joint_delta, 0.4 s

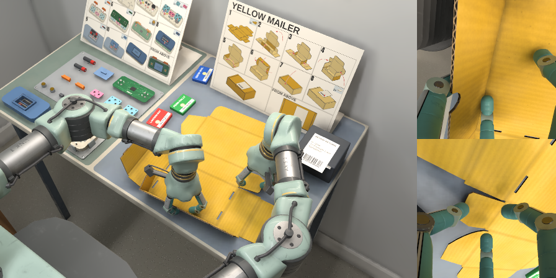R joints 85 23 -84 58 -115 101 87, 632 -146 38, -2 24 -97, -10 97 24, 46, tips 0 -34 148, 26 15 147, -26 15 147. L joints 83 6 -88 88 -132 116 90, 459 -32 16, -8 5 -100, 68 73 -1, 61, tips 0 71 147, 14 -8 146, -25 -13 143. Torso joints 292. Base. Camera 24 -425 1015, 52 36 -78, 57 -82 0

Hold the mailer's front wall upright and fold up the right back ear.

R517490518503522516508485t500510497i500500500m500500500 L482503503487514493486515t500501500i500500500m490478503 B500500500
